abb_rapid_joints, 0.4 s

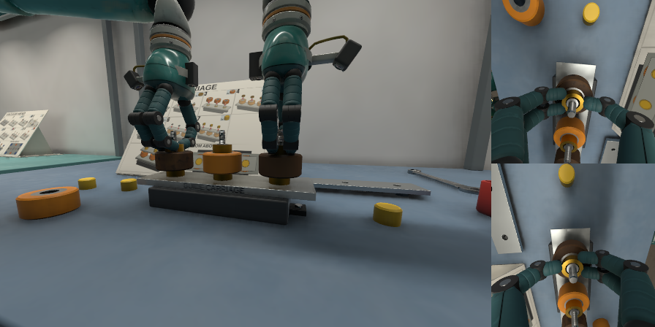R joints 130 37 -78 98 -72 90 89, 422 43 80, -5 0 -100, -100 -1 5, 21, tips 0 -22 129, 12 14 131, -12 17 130. L joints 120 82 -76 121 -71 91 66, 426 216 80, -5 0 -100, 100 1 -5, 21, tips 0 21 129, 12 -17 130, -12 -17 130. Torso joints 369. Base. Camera 182 25 101, 95 27 -14, 27 -96 0
T_ROB_R: MoveAbsJ [129.7,37.4,-77.5,98.3,-72.0,89.6,88.6], vmax, fine, tool0;
T_ROB_R: g_MoveTo 21.1;
T_ROB_R: Set_thumb [0.0,-22.5,128.8];
T_ROB_R: Set_index [11.5,14.2,130.5];
T_ROB_R: Set_middle [-11.5,17.3,130.3];
T_ROB_L: MoveAbsJ [120.0,82.4,-75.8,120.6,-70.8,91.0,66.4], vmax, fine, tool0;
T_ROB_L: g_MoveTo 20.9;
T_ROB_L: Set_thumb [0.0,21.2,128.9];
T_ROB_L: Set_index [11.5,-16.7,130.2];
T_ROB_L: Set_middle [-11.5,-16.9,130.3];
Set_torso [369.2];
Set_base [0.0,0.0,0.0];

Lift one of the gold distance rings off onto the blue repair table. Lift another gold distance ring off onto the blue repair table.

T_ROB_R: MoveAbsJ [131.0,37.6,-76.4,97.2,-70.5,91.2,88.1], vmax, fine, tool0;
T_ROB_R: g_MoveTo 5.1;
T_ROB_R: Set_thumb [0.0,-14.9,126.7];
T_ROB_R: Set_index [11.5,10.2,128.3];
T_ROB_R: Set_middle [-11.5,10.4,128.4];
T_ROB_L: MoveAbsJ [121.5,82.3,-74.7,119.3,-69.0,93.2,66.1], vmax, fine, tool0;
T_ROB_L: g_MoveTo 5.3;
T_ROB_L: Set_thumb [0.0,15.3,127.0];
T_ROB_L: Set_index [11.5,-10.8,127.7];
T_ROB_L: Set_middle [-11.5,-10.0,128.0];
